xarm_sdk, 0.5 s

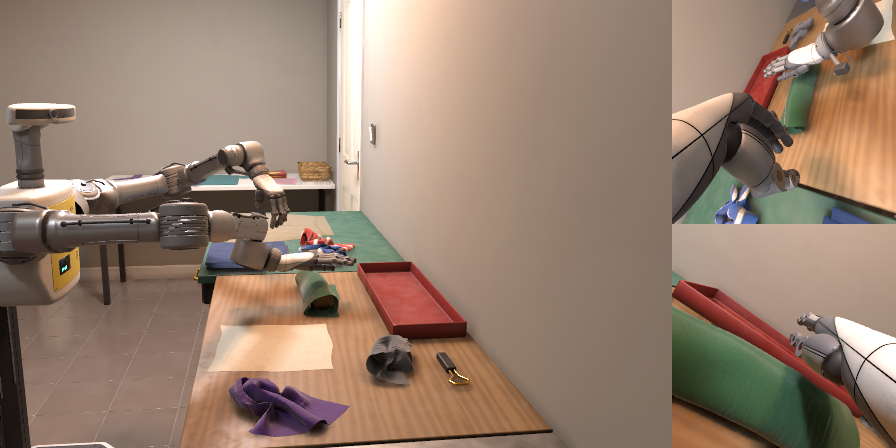R 796 -4 42, 54 2 -84, 84 1 54, 39, tips 30 105 101, 29 155 105, 5 166 110, -19 156 105. L 655 263 174, 0 0 -100, -65 76 0, 31, tips 15 -27 134, 25 -74 135, 7 -74 135, -11 -74 131. Base. Camera 651 -1626 571, 11 97 -21, 99 -11 1
right.set_servo_cartesian([795.9, -4.2, 42.1, 147.3, -0.4, 91.3])
right.set_gripper_position(322)
right.move_thumb(30.5, 104.8, 100.7)
right.move_index(28.8, 154.6, 104.9)
right.move_middle(4.8, 166.0, 109.8)
right.move_ring(-18.9, 156.4, 105.1)
left.set_servo_cartesian([655.0, 263.2, 173.5, -180.0, 0.2, -139.4])
left.set_gripper_position(252)
left.move_thumb(14.8, -27.3, 133.9)
left.move_index(25.0, -74.3, 135.3)
left.move_middle(6.6, -74.3, 135.4)
left.move_ring(-11.1, -74.0, 131.0)
base.move(0.0, 0.0, 0.0)

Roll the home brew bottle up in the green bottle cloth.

right.set_servo_cartesian([760.5, -4.3, 27.1, 147.8, -0.2, 91.2])
right.set_gripper_position(323)
right.move_thumb(30.2, 105.2, 100.5)
right.move_index(28.7, 154.6, 104.8)
right.move_middle(4.8, 166.1, 109.7)
left.set_servo_cartesian([655.1, 263.2, 173.5, -180.0, 0.3, -139.4])
left.move_thumb(14.7, -26.9, 133.9)
left.move_index(24.9, -74.1, 135.5)
left.move_middle(6.7, -74.3, 135.4)
base.move(-0.1, 0.0, 0.0)
